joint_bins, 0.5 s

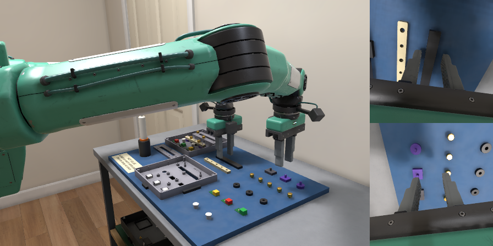R joints 99 26 -114 64 -73 76 -68, 748 -228 92, -1 0 -100, -98 -19 1, 35. L joints 85 7 -94 58 88 -83 143, 718 1 43, 0 0 -100, 100 4 0, 32. Torso joints 576. Base. Camera 156 -785 438, 45 85 -28, 87 -48 -5

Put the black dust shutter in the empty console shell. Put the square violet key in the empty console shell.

113 109 128 94 129 123 144 81 128 128 128 127 128 128 128 75 128 128 128 128
